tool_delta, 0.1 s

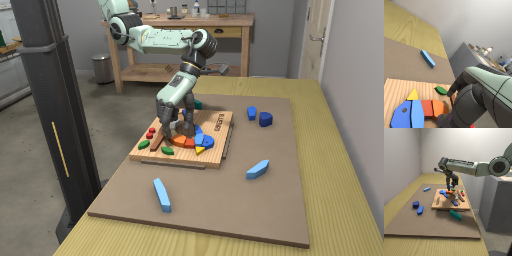R -59 422 795, -3 100 -3, -74 -4 -67, 30, tips 19 22 149, 20 90 150, 8 53 88, -13 49 79. Base. Camera 509, -2 47 88, 100 4 0

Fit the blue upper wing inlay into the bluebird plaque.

R505507495500499487499t500500500i500499500m500500502r500500501 B500500500
